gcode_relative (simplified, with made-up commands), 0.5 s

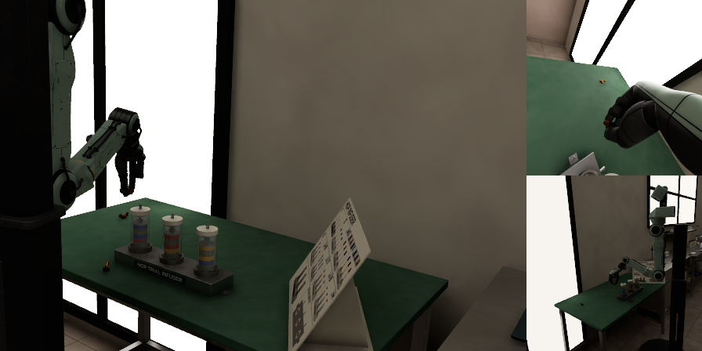R 488 51 204, 2 -1 -100, 94 33 2, 8, tips 20 38 149, 31 65 150, 8 66 150, -13 52 68. Base. Camera -1016 -814 660, 94 27 -23, 29 -96 5

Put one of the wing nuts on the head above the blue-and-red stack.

G91 G1 X-57.1 Y-71.7 Z15.9 A0.2 B-0.3 C10.6 S0.0
